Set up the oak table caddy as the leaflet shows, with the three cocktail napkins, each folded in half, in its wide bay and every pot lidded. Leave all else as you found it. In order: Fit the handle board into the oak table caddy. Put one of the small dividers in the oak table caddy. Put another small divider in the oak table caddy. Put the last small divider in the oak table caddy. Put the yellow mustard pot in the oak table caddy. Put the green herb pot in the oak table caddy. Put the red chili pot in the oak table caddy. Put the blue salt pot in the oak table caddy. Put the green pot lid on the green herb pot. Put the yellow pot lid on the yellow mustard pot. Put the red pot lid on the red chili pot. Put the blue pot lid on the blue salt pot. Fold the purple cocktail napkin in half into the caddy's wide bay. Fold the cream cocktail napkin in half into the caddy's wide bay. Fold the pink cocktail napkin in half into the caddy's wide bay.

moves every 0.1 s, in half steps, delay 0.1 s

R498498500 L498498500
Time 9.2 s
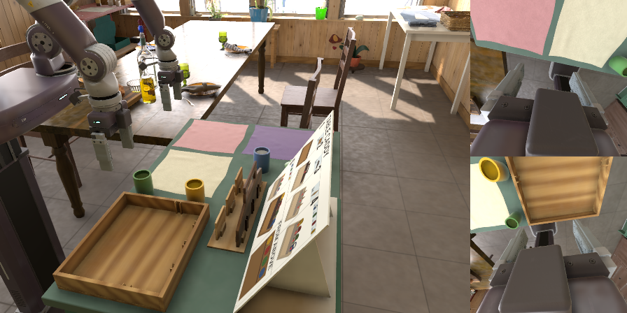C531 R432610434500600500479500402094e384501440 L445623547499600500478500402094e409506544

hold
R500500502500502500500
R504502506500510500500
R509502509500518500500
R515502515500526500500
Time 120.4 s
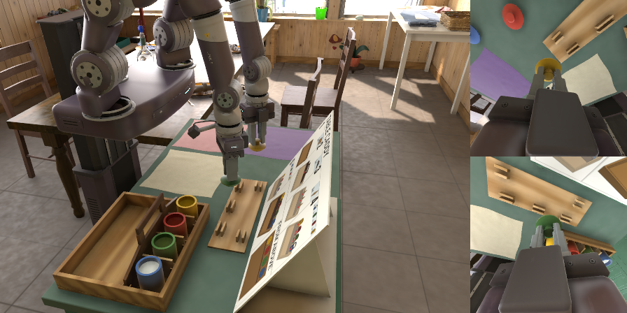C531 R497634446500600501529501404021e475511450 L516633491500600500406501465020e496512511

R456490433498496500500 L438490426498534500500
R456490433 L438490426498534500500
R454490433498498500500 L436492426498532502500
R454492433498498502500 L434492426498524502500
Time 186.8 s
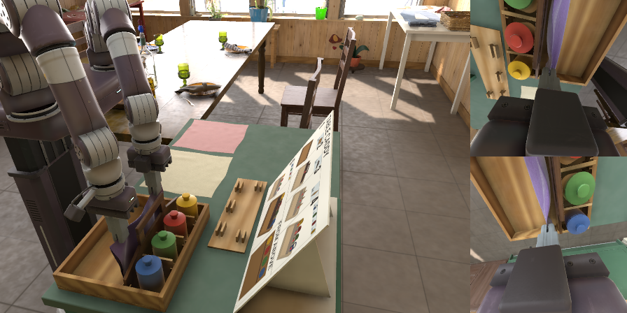C531 R439639395500600501597500476002e412523422 L450638437500600500403500525002e426537485

R479516508 L479518508
R473514510 L473514510
R471514510 L471514510500498500500
R471514510 L471514508
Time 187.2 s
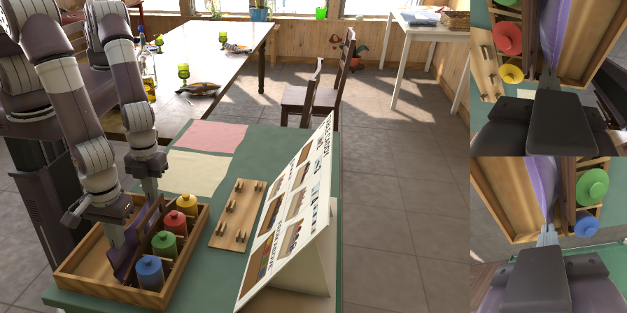C531 R435643396501600501597500475002e411525420 L446643438500600500403500525002e425538485

R471514510 L471516508
R473514508 L471516510
R473516510 L473516510
R473518510 L475516508
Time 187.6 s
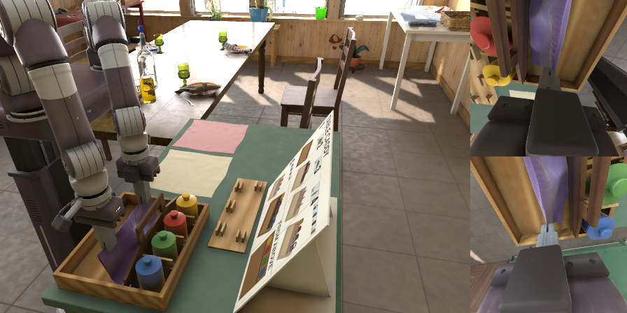C531 R429647397501600501597500475002e409526419 L440647439500600500403500524002e422539484

R475518508 L475518508
R477520508 L475520508
R477520508 L475522508
R477522508 L477522508
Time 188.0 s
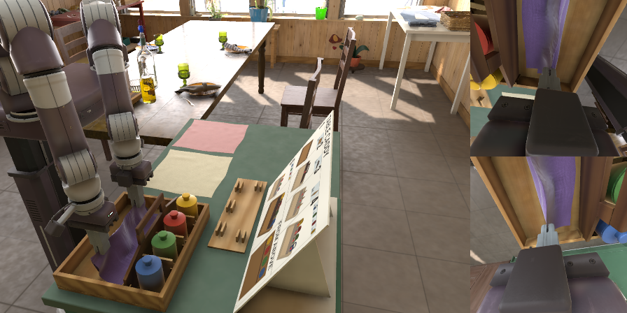C531 R423652399501600501597500476002e407529417 L434652441500600500403500524002e419541482

R477522510 L479522510
R479522508 L479524510
R481522507 L479524508
R483524507 L480524506
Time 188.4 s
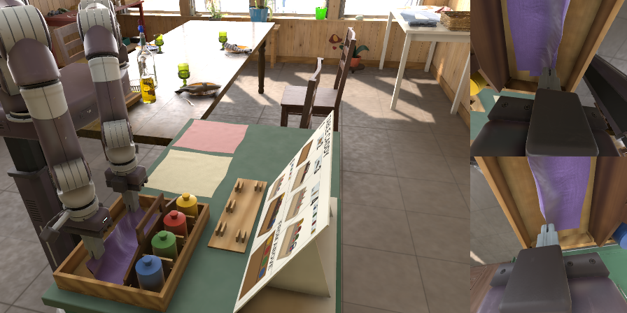C531 R419656400501600501597500475002e406532416 L430656442500600500403500524002e417543481

R484526505 L482524505
R484524505 L485524507
R486518505 L486520505
R492510505 L490512505
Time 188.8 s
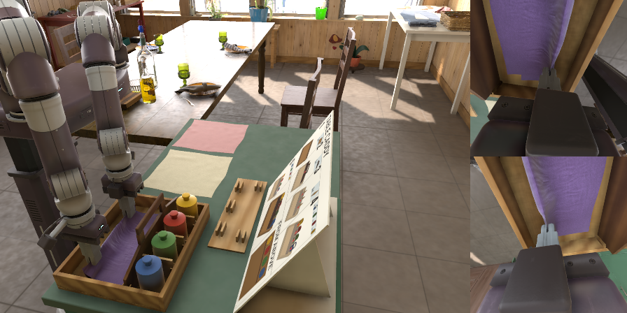C531 R416662401501600501597500476002e406536414 L427662443500600500403500524002e416547480

R496504502 L494506504
hold
hold
hold
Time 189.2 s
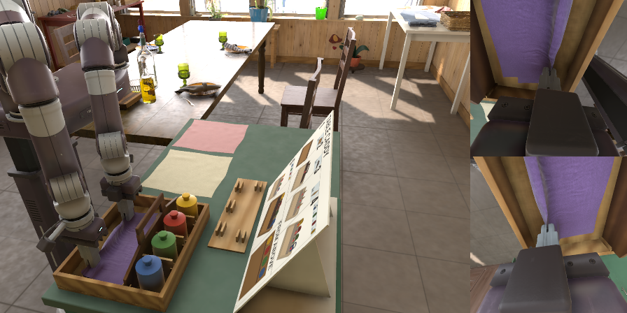C531 R415664401501600501597500475002e406538414 L426664443500600500403500524002e415548480

R498498502500500500514 L500498502500500500514
hold
hold
L498498502
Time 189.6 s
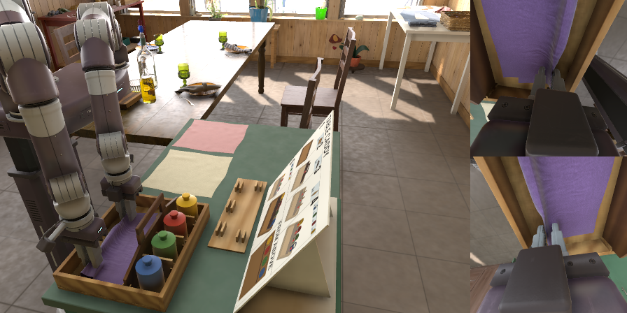C531 R415664401501600501597500475016e406538414 L426664443500600500403500524016e415548480

hold
R496498504 L496498502
R494498504 L494498502
R492498503 L492498503
R492498503 L492498505
R492496505 L492496505
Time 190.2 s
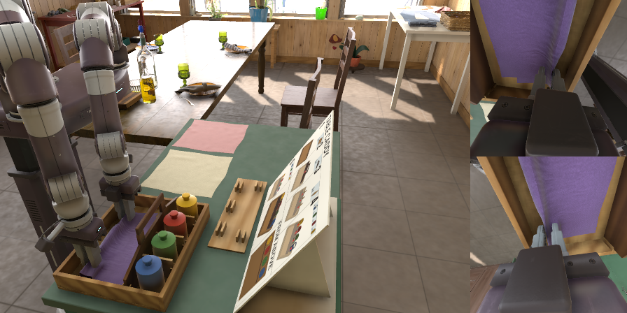C531 R414664401501600501597500475016e405538413 L425664443500600500403500524016e414548480

R492492505 L492492505
R494484502 L494484502
R496474502 L496474502
R496464502 L496464502
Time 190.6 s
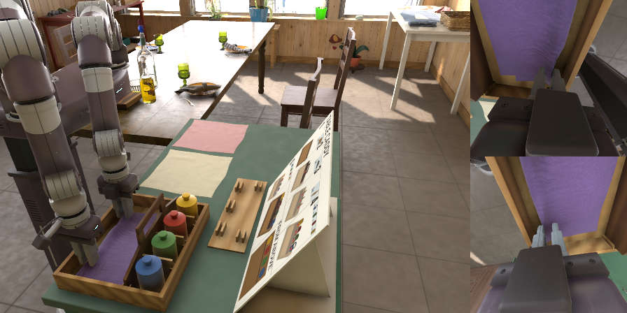C531 R413662401501600501597500475016e404536414 L424662443500600500403500524016e414546480

R498456502 L498456502
R502444502 L502446502
R508436499 L508436499
R510434499 L510432499
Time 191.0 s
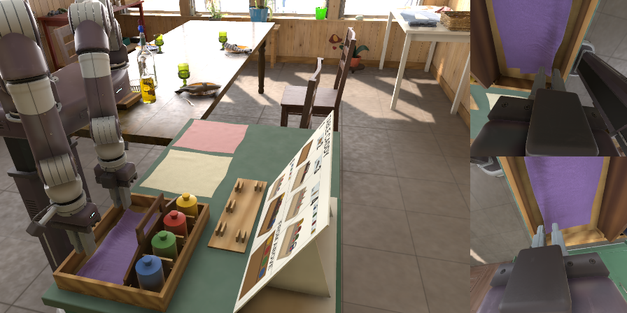C531 R413652401501600501597499475016e402528417 L424652443500600500403500524016e413539482

R508442501500500502500 L508442501
R504466502 L504466502
hold
R500498500
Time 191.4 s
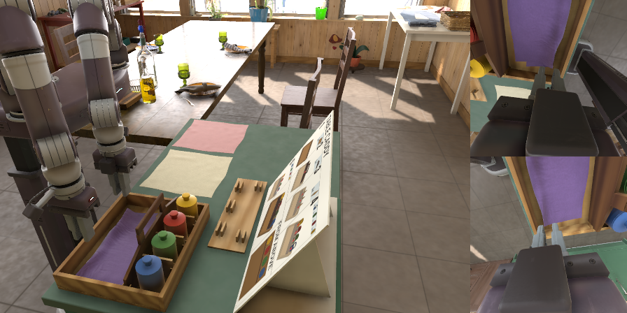C531 R415642401500600501597500475016e401519421 L425642443500600500403500524016e414531485

hold
R498498502 L500498502
hold
hold
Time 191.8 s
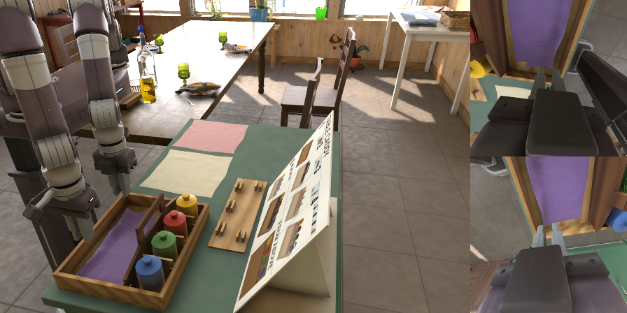C531 R415643401500600501597500475016e401520421 L426643443500600500403500524016e414531485

L502500502500500498497
L510506501497500492500
L520514500495500486500
L530520504494500480497
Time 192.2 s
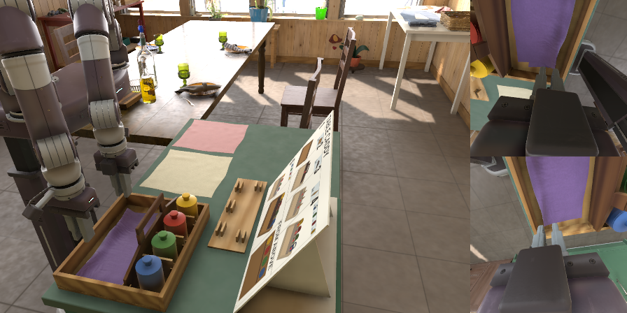C531 R415643401500600501597500475016e401520421 L427644443503600499403503524013e414531485

L536522503494500474495
L540522501494500472500
L540524501494500472500
L542524501492498473500
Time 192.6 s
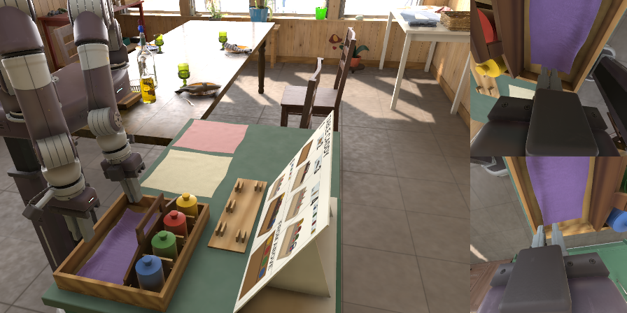C531 R415643401500600501597500475016e401520421 L436649443522597495406523524007e413536484

L542524501492498471494
L540524501492500471500
L538524499492500475500
L534528499494500480500
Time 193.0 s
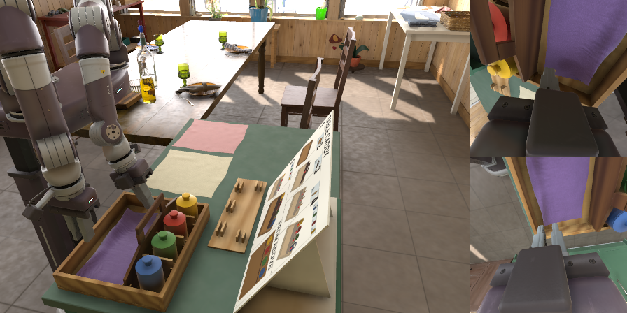C531 R415643401500600501597500475016e401520421 L444654443539592491411540522000e412542484

L528534500497500486500
L520538500497500490500
L514536499
L508524499
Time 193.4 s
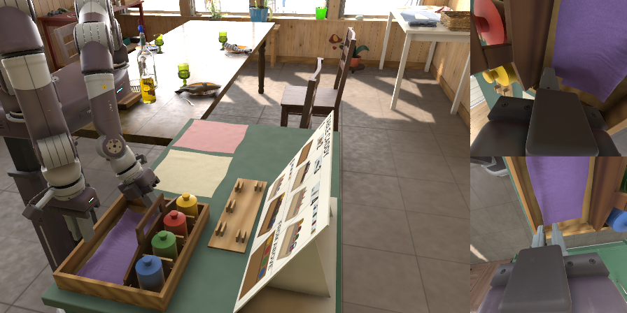C531 R415643401500600501597500475016e401520421 L450662442546588489415547521000e413551484

L504512500
hold
hold
hold
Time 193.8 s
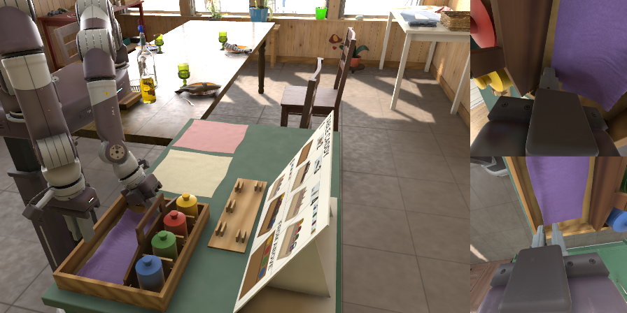C531 R415643401500600501597500475016e401520421 L451665442547588489415548521000e413555484

hold
L498502502
L498504502
L496506504
L496504504
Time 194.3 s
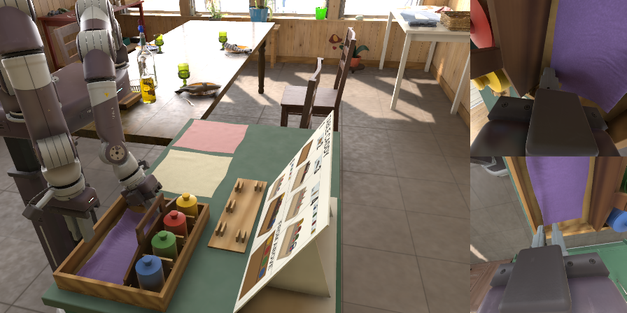C531 R415643401500600501597500475016e401520421 L451666442547588489415548521000e413556484

L496504502
L498502502
hold
hold
hold
